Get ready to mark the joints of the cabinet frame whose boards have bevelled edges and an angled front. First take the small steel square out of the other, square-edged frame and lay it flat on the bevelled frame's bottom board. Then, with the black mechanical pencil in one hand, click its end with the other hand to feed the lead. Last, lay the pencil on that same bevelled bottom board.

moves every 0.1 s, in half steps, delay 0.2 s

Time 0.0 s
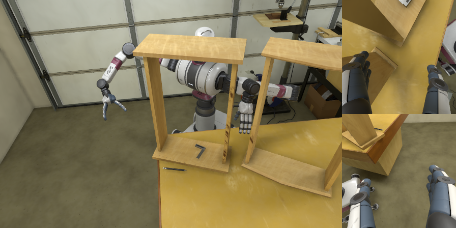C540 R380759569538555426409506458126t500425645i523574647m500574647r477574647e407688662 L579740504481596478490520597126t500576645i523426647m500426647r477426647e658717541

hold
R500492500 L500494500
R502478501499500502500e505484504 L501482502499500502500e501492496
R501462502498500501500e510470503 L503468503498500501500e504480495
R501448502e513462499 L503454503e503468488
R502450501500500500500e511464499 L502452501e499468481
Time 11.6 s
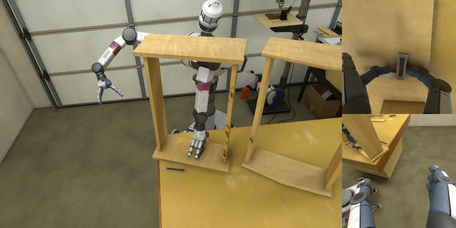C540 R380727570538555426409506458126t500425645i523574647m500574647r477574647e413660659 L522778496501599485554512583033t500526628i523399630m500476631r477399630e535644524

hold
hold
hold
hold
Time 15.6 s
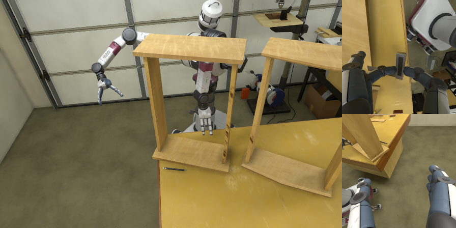C540 R380727570538555426409506458126t500425645i523574647m500574647r477574647e413660659 L546758530518598511511487599012t500518629i523421645m500488631r477414642e548623533

L613502495507478506500
L612502493507482506500
L612504491505484505500e621504467
L615506488503486505500e622506479
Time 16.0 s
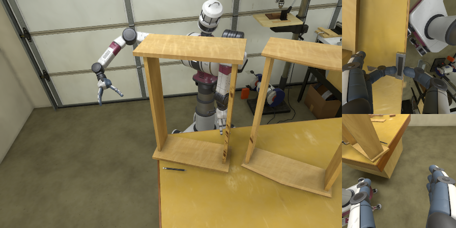C540 R380727569538555426410506458126t500425645i523574647m500574647r477574647e413660659 L567758530510598518497482598012t500518629i523421645m500488631r477414642e571622523

L616506486501488504500
L614506483499492502500
L613508481496496499500
L613510479492500498500
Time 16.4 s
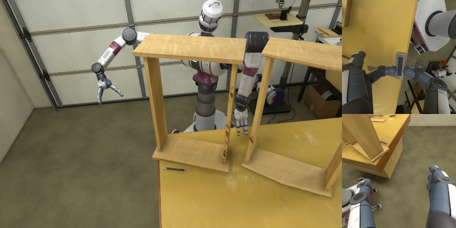C540 R380727569538555426410506458126t500425645i523574647m500574647r477574647e413660659 L593760528502598522488479597012t500518629i523421645m500488631r477414642e598624520

L613510475490504497500
L610508470487508494500
L609510463486512492500
L604510452484514491500
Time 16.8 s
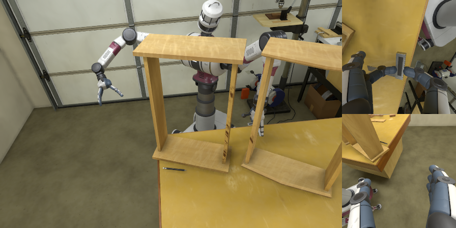C540 R380727569538555426410506458126t500425645i523574647m500574647r477574647e413660659 L613762524502599517488483598012t500518629i523421645m500488631r477414642e614626524

L596510437482516489500
L580506418483516487500
L561502405487514488500
L540500391490512491500
